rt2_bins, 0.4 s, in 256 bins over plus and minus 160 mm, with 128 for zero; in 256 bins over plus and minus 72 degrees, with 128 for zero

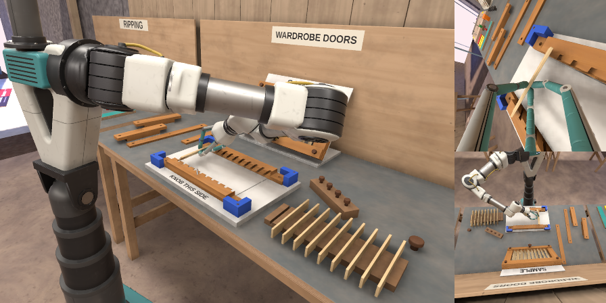R 485 -66 70, 20 73 -65, -16 -63 -76, 5, tips 0 -10 200, 7 4 199, -7 5 199. Base. Camera -351 -692 549, 77 47 -42, 53 -85 0

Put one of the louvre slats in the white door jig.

0 127 130 125 129 129 128 255 128 128 128 128 128 128 128 128 128 128 128 128
